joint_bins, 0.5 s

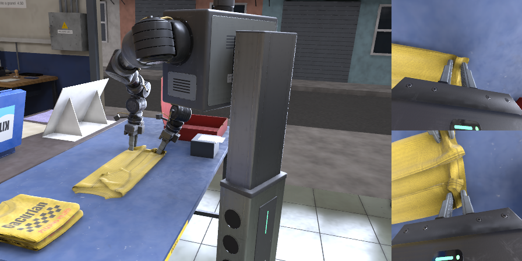R joints 69 21 -115 110 -45 -51 -43, 440 -88 819, 40 20 -90, 45 -89 0, 20. L joints 76 -17 -124 45 -60 5 5, 566 -24 817, 10 4 -99, 45 -89 0, 21. Torso joints 826. Base. Camera -610 822 1331, 65 -71 -28, -73 -68 4

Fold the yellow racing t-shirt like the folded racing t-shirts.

127 124 129 128 123 126 133 17 129 133 130 139 128 122 131 18 128 128 128 128
